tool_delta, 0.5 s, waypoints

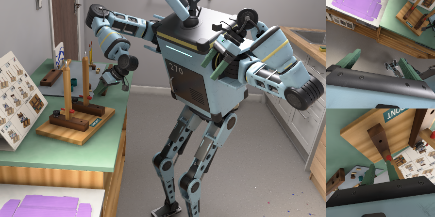R -248 637 1388, -64 76 10, -41 -23 -88, 32. L 194 380 1079, -50 86 -8, -16 0 99, 110. Base. Camera 765, 4 45 89, 100 -8 0

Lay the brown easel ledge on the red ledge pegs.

R467422491536533529504 L500500500
